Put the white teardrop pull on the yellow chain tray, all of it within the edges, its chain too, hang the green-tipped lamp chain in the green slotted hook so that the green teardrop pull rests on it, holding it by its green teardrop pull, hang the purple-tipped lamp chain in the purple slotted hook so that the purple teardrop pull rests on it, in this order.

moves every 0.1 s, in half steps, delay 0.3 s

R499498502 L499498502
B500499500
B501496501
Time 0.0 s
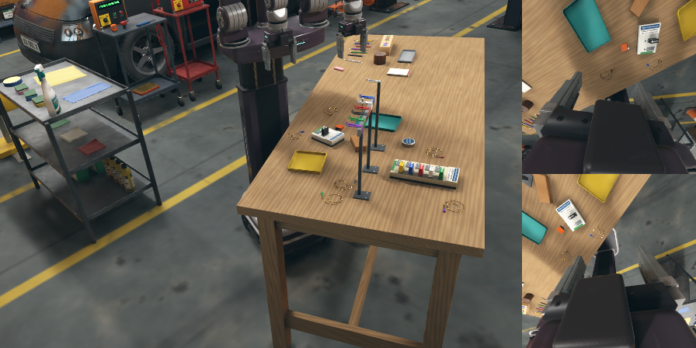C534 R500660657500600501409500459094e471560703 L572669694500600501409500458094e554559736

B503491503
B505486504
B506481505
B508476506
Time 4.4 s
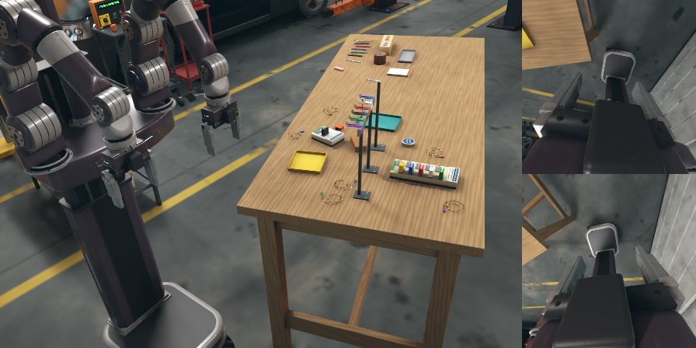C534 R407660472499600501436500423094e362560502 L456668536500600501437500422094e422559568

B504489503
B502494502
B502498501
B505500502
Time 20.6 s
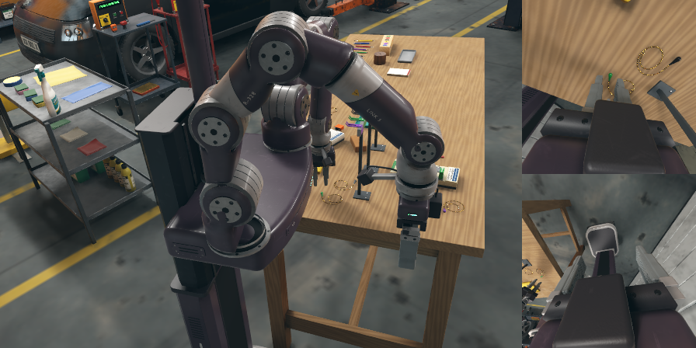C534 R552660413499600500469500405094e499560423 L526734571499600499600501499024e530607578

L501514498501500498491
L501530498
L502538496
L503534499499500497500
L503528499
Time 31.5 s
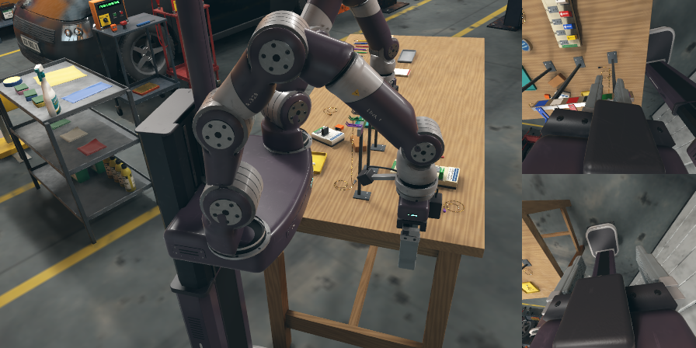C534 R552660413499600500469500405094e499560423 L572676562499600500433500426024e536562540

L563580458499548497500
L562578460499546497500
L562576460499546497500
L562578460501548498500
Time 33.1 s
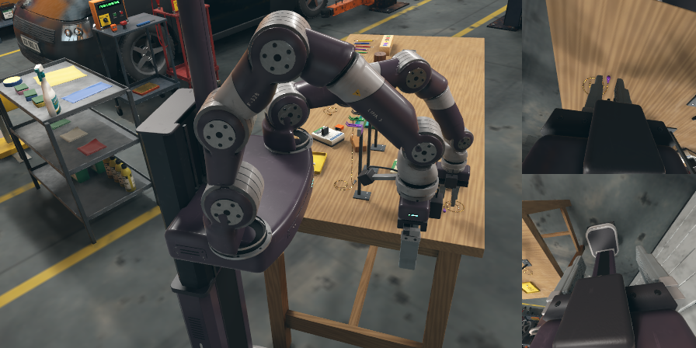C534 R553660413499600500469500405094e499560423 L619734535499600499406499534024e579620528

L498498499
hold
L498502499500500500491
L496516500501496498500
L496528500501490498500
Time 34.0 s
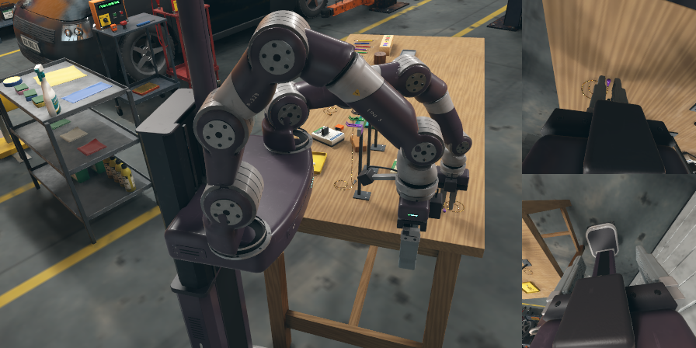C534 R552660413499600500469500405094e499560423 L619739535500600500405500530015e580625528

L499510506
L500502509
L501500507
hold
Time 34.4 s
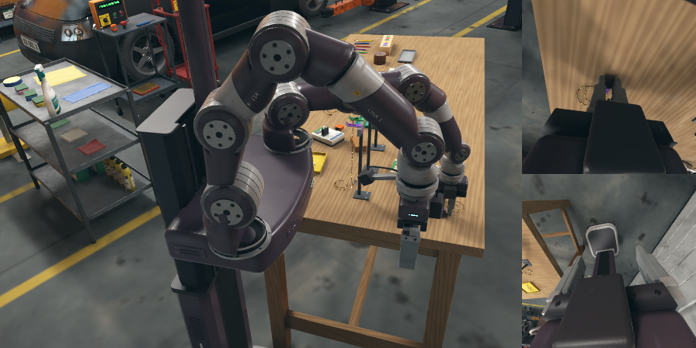C534 R553660413499600500469500405094e499560423 L619745535500600500404500527015e580630529

L499500502
L499500502500500500491
hold
hold
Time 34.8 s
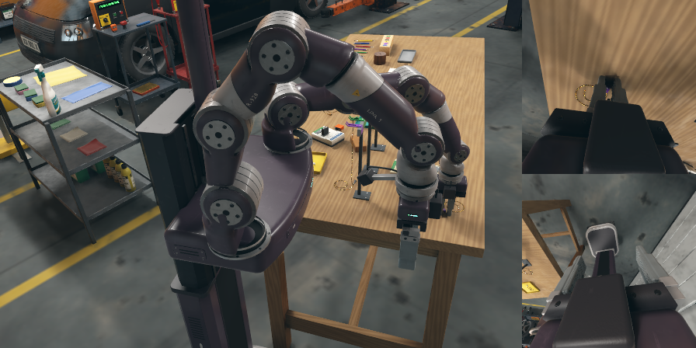C534 R552660413499600500469500405094e499560423 L619745536500600500404500527015e580630529

hold
L497498501501500498497
L497494501
L496484500500498500500
L492470499500494500500
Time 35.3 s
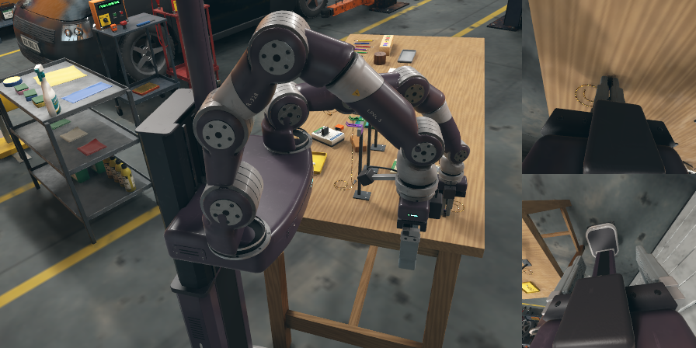C534 R552660413499600500469500405094e499560423 L619745536499600500404500526007e580631529

L488458497500490500500
L486444496500486500500
L484432497500484500500
L480418495500480500500
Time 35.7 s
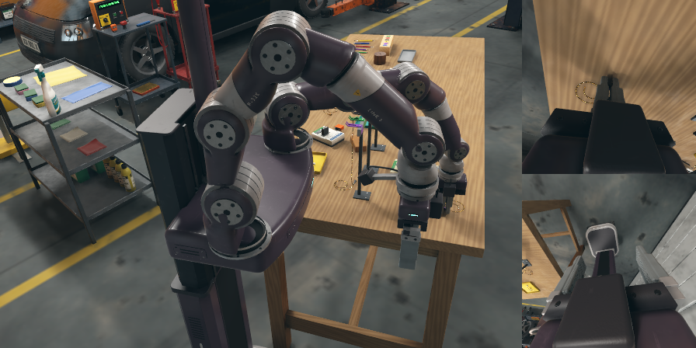C534 R553660413499600500469500405094e499560423 L619741536500600500403500523007e580624529

L477406497499478502500
L476398496499476502500
L474394495499474502500
L474390495499472502500
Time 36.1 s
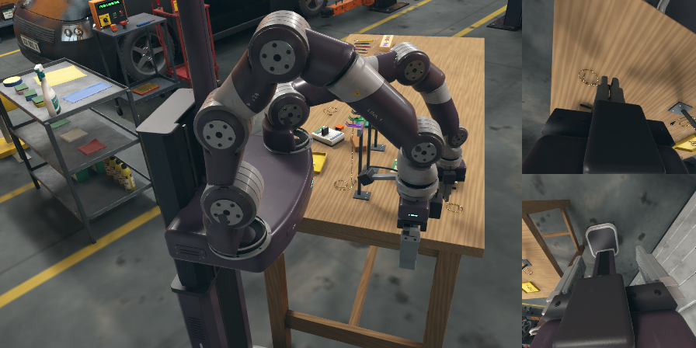C534 R553660413499600500469500405094e499560423 L616728536501600500401501513007e578612529

L472388494499472502500
L474390495499474502500
L474392495499474502500
L473394497499474502500
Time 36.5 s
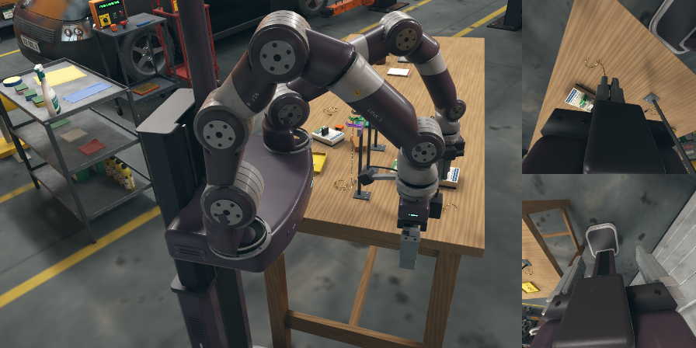C534 R553660413499600500469500405094e499560423 L611706535501600500400501494007e570592528

L470396498499474502500
L462404501498474504500
L455416504498474504500
L444430508499472502500
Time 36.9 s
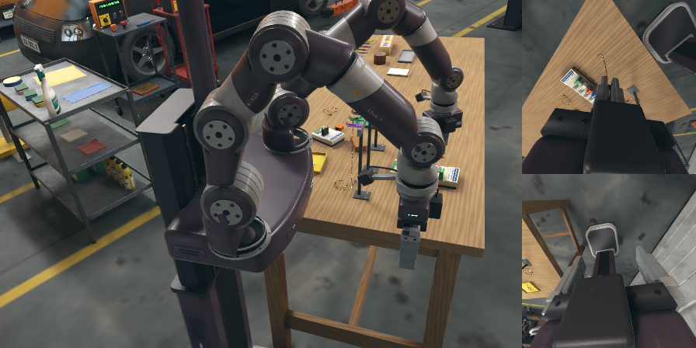C534 R553660413499600500469500405094e499560423 L606684534502600500403502475007e558575526

L436444511499472502500
L425460517499474502500
L416474522501474503500
L405488526501474503500
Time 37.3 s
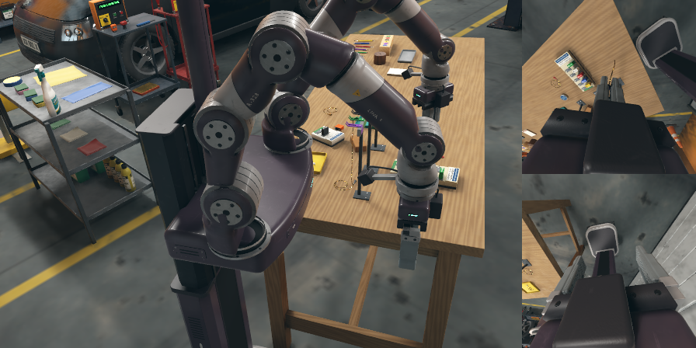C534 R553660413499600500469500405094e499560423 L597666535501600500410501456007e544564525

L397498529499472502500
L392504531499472502500
L391504533501474503500
L393506533501474503500
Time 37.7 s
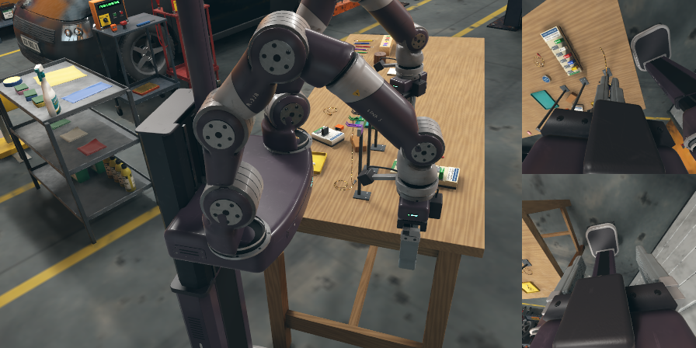C534 R552660413499600500469500405094e499560423 L580660539501600500420501439007e529556525

L401506535501472503500
L417504538501472503500e459498495
L436504541501474503500e472504499
L454504543501476503500
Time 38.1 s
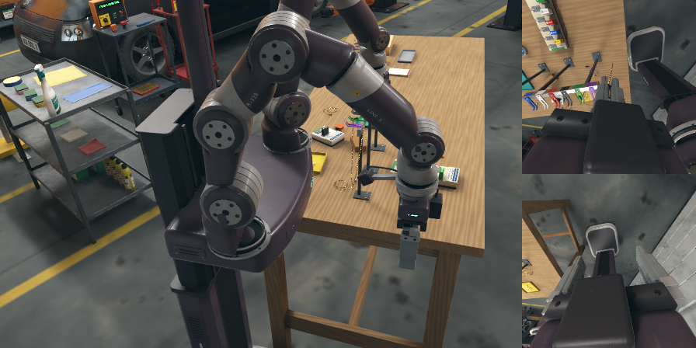C534 R552660413499600500469500405094e499560422 L558662545501600500434501425007e515553524

L471504544501478503500
L488502543501480503500
L503500538501482503500
L514500533502486501500
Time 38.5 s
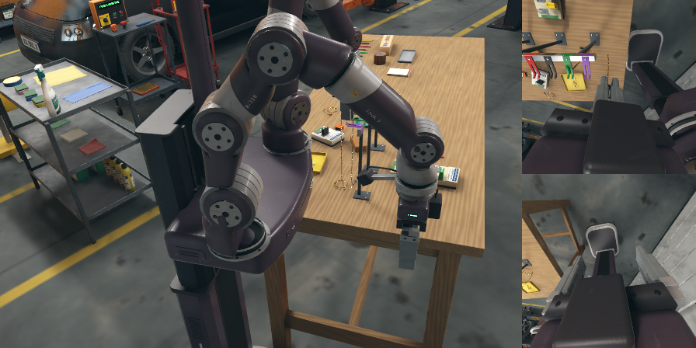C534 R552660413499600500469500405094e499560423 L543663554501600499451500413007e509553525

L519500526502490501500
L514498517
L509498509502498501500
L503498503
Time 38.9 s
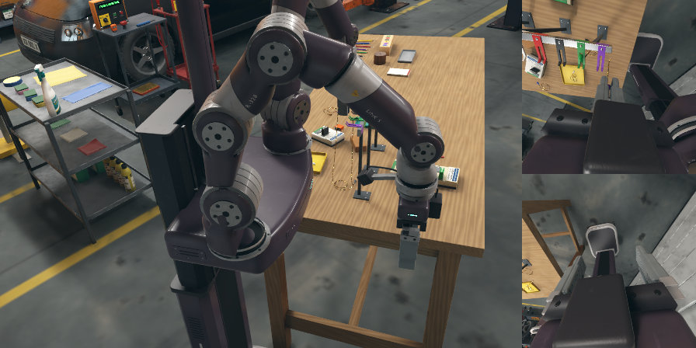C534 R552660413499600500469500405094e499560423 L545663562500600500462500407007e513554530

L500498500501498498500
hold
hold
hold
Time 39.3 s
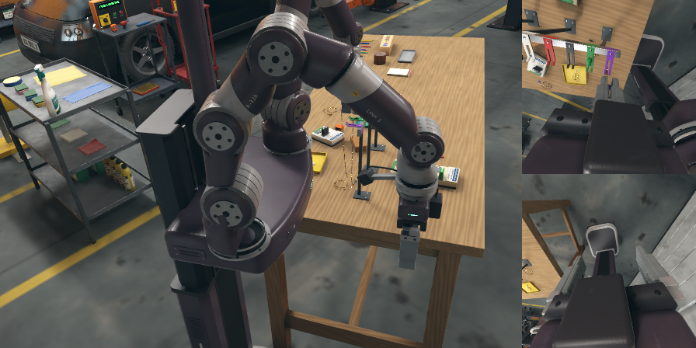C534 R552660413499600500469500405094e499560423 L547663564500600500464500407007e514554531

L500508500
L503518499
L507526499
L512530497
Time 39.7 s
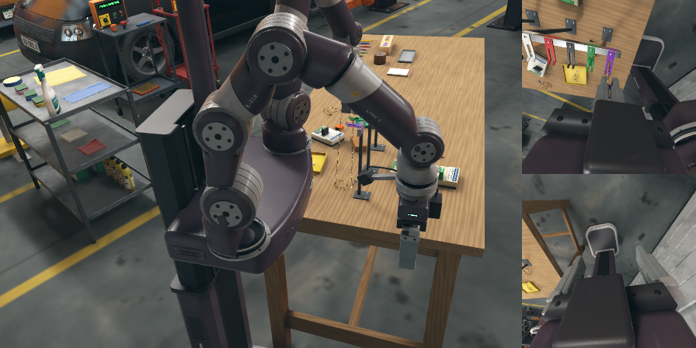C534 R552660413499600500469500405094e499560423 L547663564500600500465500406007e514554530

L518526493
L521518492
L517516492
L510518493500500500500
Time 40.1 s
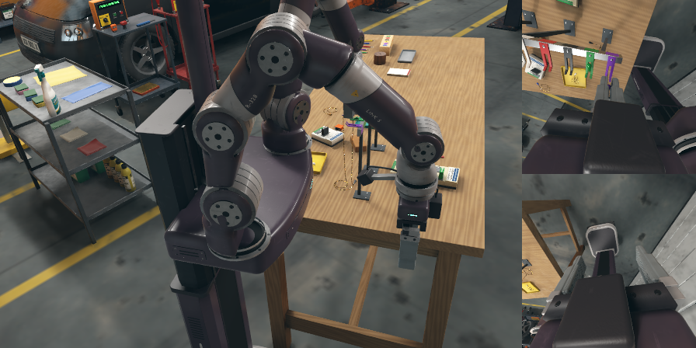C534 R552660413499600500469500405094e499560423 L548669564500600500465500407007e518556534

L504516495
L501510498
hold
hold
